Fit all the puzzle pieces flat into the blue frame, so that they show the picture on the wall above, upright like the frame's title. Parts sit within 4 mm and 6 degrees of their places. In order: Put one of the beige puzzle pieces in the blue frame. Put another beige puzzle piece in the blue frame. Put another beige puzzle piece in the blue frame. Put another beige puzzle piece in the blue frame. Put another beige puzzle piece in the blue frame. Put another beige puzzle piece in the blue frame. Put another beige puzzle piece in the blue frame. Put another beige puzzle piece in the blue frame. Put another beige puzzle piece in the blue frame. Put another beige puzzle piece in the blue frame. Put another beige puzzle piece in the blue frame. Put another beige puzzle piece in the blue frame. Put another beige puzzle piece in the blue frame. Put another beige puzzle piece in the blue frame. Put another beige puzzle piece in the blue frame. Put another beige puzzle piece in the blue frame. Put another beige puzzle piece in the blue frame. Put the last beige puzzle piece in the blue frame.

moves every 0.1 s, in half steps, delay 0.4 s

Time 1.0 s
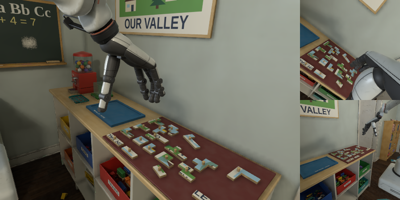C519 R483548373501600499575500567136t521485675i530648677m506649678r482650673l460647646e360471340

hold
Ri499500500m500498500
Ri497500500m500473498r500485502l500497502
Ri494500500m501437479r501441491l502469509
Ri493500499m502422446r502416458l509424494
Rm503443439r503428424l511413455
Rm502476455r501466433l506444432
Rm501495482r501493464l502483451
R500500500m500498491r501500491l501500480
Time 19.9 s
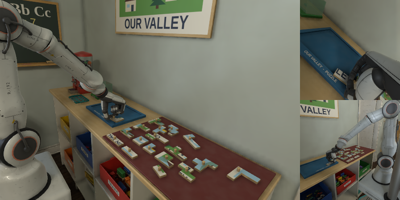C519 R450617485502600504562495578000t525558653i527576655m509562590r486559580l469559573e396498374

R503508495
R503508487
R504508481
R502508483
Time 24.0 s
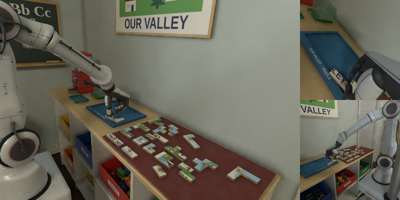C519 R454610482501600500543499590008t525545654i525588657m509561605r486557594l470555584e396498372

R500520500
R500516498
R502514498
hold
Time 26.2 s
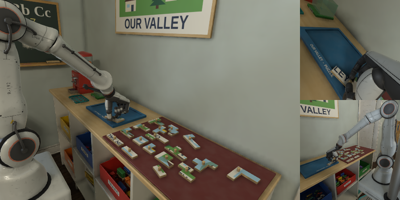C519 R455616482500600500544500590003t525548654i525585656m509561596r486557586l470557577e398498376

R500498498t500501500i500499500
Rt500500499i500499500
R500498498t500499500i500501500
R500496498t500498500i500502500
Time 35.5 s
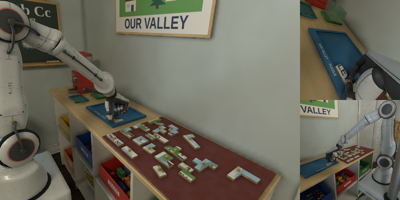C519 R453618484501600502529497596000t525550654i526579657m509564589r485561580l469560572e399499377

hold
hold
Rt500502499i500498499
R502498498t500499500i500501500
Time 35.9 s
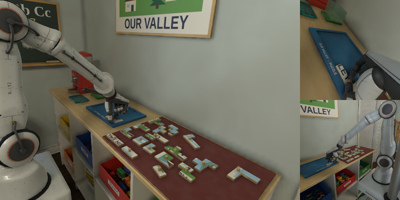C519 R453618483501600503529497596000t525551654i526579657m509564589r485561580l469560572e399499377

hold
R500496498t500498500i500502500
R500492498t500499500i500499500
R500482498t500498500i500502500
R502472498t500496500i499507499m500499505r500498503l501498503
R501462496500498500500t500497500m500499508r501496505l500498505
R502458491500496500500i499505500m500499508r501497510l500497508
R506468480500488500500m500500509l500498507
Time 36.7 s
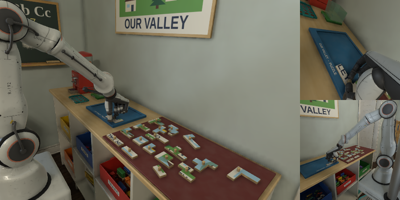C519 R453616483501600503529497596003t525548654i526581657m509564589r485561580l469560572e398499376

R508480465500480500500m500499508r500500506l501500504
R511490448498470502500m500498505l501500502
R513494433498462502500m500500503r499500503l501500502
R517498424498456500500
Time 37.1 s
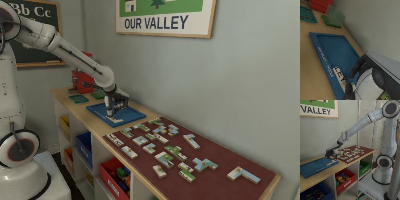C519 R454609481501600503524497597009t524545654i525588656m509563599r486557589l469556580e396498372

R520500415498452500500r500500502l500500502
R519500414496450501500m499500501l501500502
R521500411496450501500
R521500411494450501500l501499501
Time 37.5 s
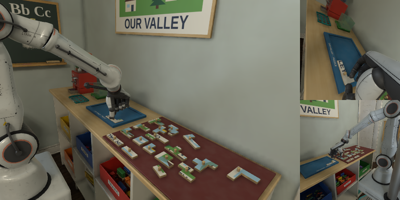C519 R456607467501600502498498600008t524545654i525588657m509562604r486557592l469556583e394498370

R519502414494450501500
R517506422494454501500
R514510435494464501500
R510522453494474501500
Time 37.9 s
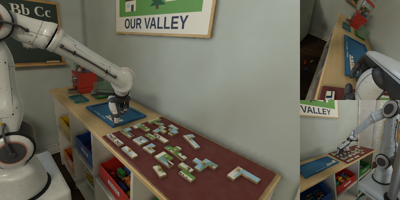C519 R460607451501600502466498594008t524545654i525588657m509562605r486557593l470556584e396498371

R507530470494482501500
R505522485
R501508494
hold
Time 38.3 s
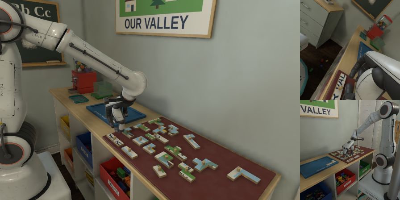C519 R463609435502600501439500579008t524545654i525588657m508562605r486557593l470555585e402499373

hold
R498512500
R498526502
R498528500500498500500
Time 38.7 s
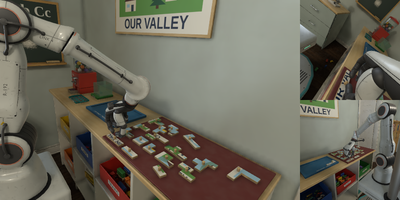C519 R464613432501600500434501575008t524545654i525588657m508562605r486557593l470555585e406499375

R498522498t500502501i500497500
R500512498t500505501i500495500
R500504500i500495500
Rt500504500i500495500
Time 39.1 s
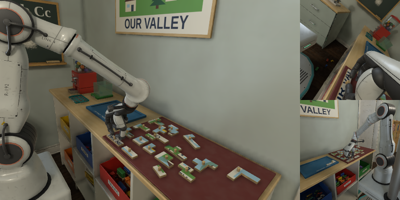C519 R464616432501600499434501575008t524545654i525588657m508562605r486557593l470555585e407499376

Rt500498499i501495500
hold
Ri501495500
Ri500496500
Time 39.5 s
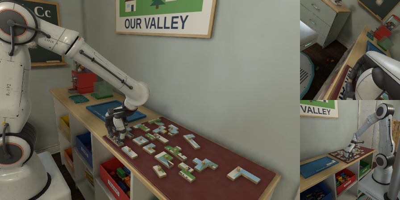C519 R463618433501600499434501575002t525549655i525584656m508562605r486557593l470555585e409500376

Ri500496500
Rt500502500i499500500
Rt500505499i500499499m500500498r500500498l500500498
Rt501507498i501497498m501500495r500500496l501500496
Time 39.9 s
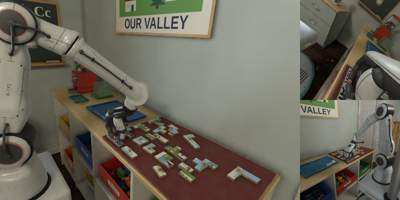C519 R464619433501600499434501575002t524547654i527579656m508562605r486557593l470555585e409500376

R500494498t501507498i501496498r500500496
R500484498i501495498m500500495r500500496l501501496
R500472500m500500496r500500496l501501496
R500464500t500506498i500494497m500500496r500500496
R498462502500504500500m500500496r499501496l500501497
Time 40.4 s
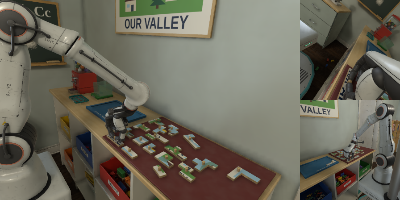C519 R464619432501600499434501575000t524549654i526578656m509562603r486557592l470555583e409500376

R497464507500510500500m500500496r499501496l500501497
R493470514500518500500m500500496r499501496l500501497
R488480521500526500500m500500496r500501496l500501497
R485490532500538502500
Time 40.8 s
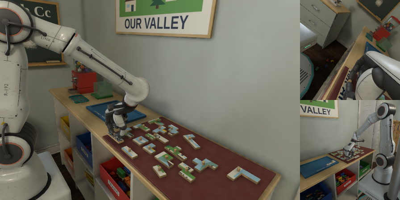C519 R464613432501600499434501575000t525550654i526578656m509562597r486557586l471556578e406499375

R482496539500548502500m500501497r500502498l500501498
R481500541502552500500
R479500544502554498500
R477498544502556500500m500501499r499502499l500501500
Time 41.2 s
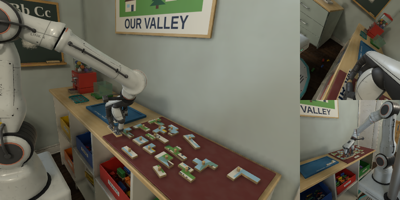C519 R462607436501600499447502585000t524550654i526578656m509562591r486558581l469558574e398498372

R479498544504556499500
R480498539503552497500
R481500535502546498500
R485500532502540498500
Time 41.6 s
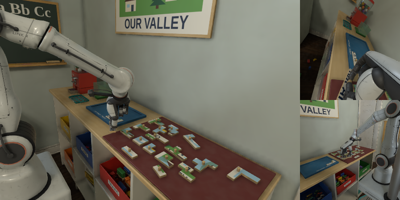C519 R458607446499600498485502599000t524550654i526578656m509563589r486560580l469559572e388499366

R488500527502536498500
R489498523503530497500
R489500523502528498500
R489498523502528498500
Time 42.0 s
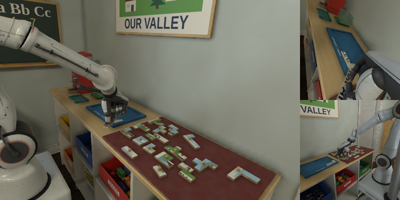C519 R454607454499600498518502598000t524550654i526578656m509564589r485561579l468560572e383499360

R488498521502526500500
R490498519502526500500
R490500521500526500500
R491500523500526500500
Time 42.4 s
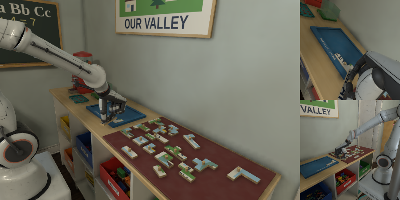C519 R452607460499600499542501591000t524550654i526578656m509564589r485561579l468560572e383500356

R491500523500528498500
R491498523500530498500
R489500523500530500500
R488500527502534500500
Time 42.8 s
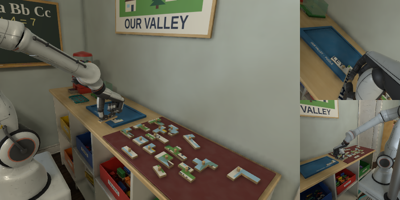C519 R449607465499600500561500579000t524550654i526578656m509564589r485561579l468560572e386500355

R485500534502544498500
R483498541500550498500
R480498546500554498500
R480500546500556500500
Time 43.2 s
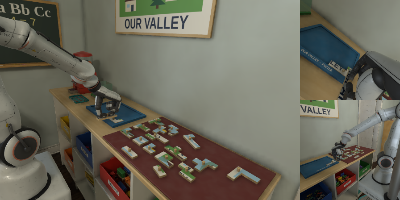C519 R447607471500600501577500564000t524550654i526578656m509564589r485561579l468560572e390499360

R480502546500556500500
R479502544498556500500
R478502546498556500500
R478500546498556500500
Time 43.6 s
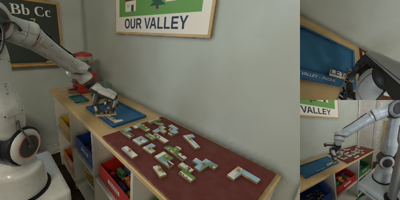C519 R443606480501600502596498530000t524550654i526578656m509564589r485561579l468560572e395498375

R479500544498554500500
R479502544500554500500
R480502546500556500500
R482502545498554500500
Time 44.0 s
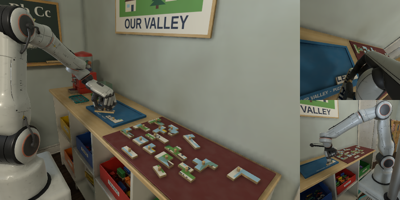C519 R438607491503600501599498487000t524550654i526578656m509564589r485561579l468560572e396503397

R484504539498546502500
R486508530500538502500
R492516518500526502500
R496524509500514502500
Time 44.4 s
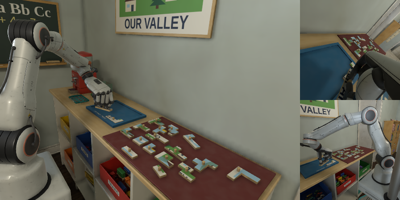C519 R434607500504600501587497452000t524550654i526578656m509564589r485561579l468560572e396510413

R498528502
R500526498
R500514498500500502500
hold
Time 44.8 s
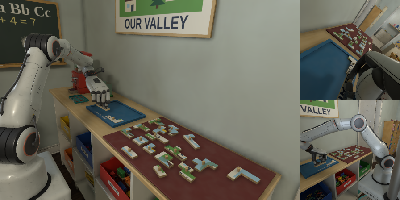C519 R431609507504600499570496429000t524550654i526578656m509564589r485561579l468560572e397519427

hold
hold
hold
hold
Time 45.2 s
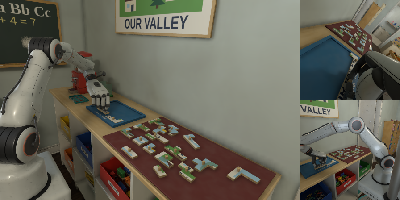C519 R431614507503600499568497427000t524550654i526578656m509564589r485561579l468560572e397522430

R499496496
hold
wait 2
R499502496500498500500
R499504496500496498500
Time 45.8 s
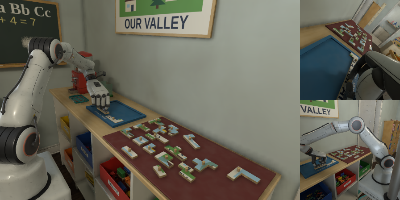C519 R431614507503600499568497427000t524550654i526578656m509564589r485561579l468560572e397521430

R499508496500496498500
R499512496
R499512494
R500508492
R500504490
